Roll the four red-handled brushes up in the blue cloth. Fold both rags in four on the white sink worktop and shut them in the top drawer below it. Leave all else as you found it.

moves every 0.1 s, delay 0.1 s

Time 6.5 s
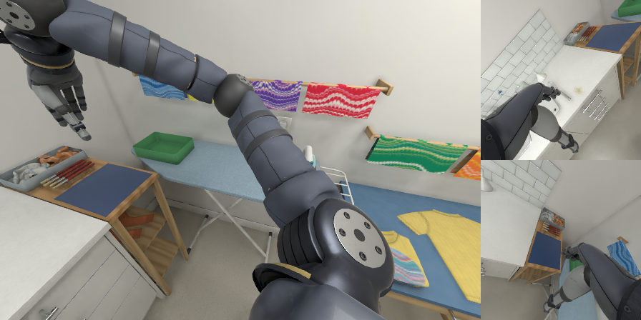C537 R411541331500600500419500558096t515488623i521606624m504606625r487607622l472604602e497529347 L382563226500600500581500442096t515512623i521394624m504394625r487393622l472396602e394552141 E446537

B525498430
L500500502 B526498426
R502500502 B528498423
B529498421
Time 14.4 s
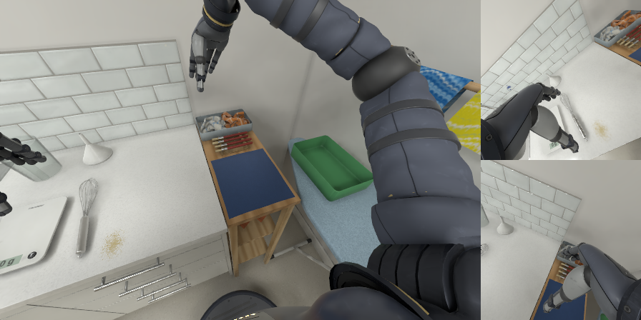C546 R471540358469593479468510594096t515488623i521606624m504606625r487607622l472604602e566529330 L402560294500600500535500406096t515512623i521394624m504394625r487393622l472396602e364549217 E480546

R469492476471508527500e505510502
R471486476465510528500e506512502
R473480478460511529500e506513502
R477475483455512529500e508512501
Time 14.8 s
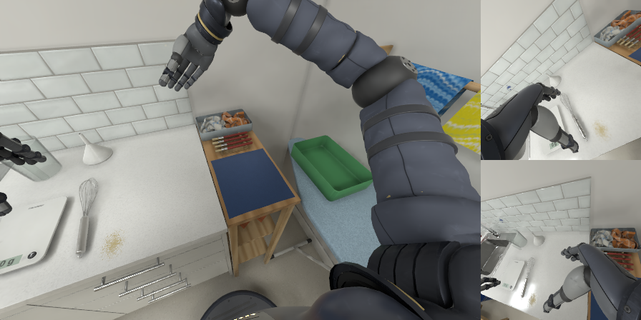C546 R455534345430550449469543585096t515488623i521606624m504606625r487607622l472604602e569534331 L402560294500600500535500406096t515512623i521394624m504394625r487393622l472396602e364549217 E480546

R482470490449513528500e508513501
R488467499444514527500e508514501
R494467509440514526500e507515501
R500470521437513525500e508514500
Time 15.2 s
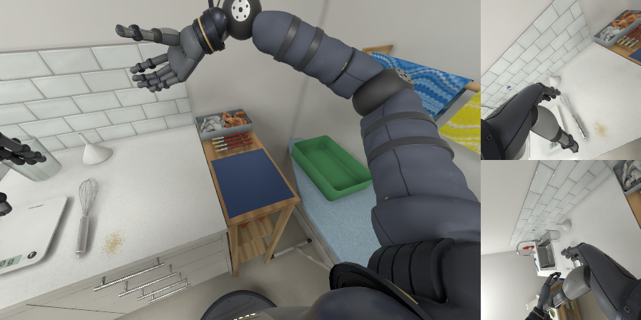C546 R447520342414486451459576550096t515488623i521606624m504606625r487607622l472604602e571538332 L402560294500600500535500406096t515512623i521394624m504394625r487393622l472396602e364549217 E480546

R506477531434512524500e508515500
R511486541432512524500e510514499
R517498548431512524500
R521511552430511523500
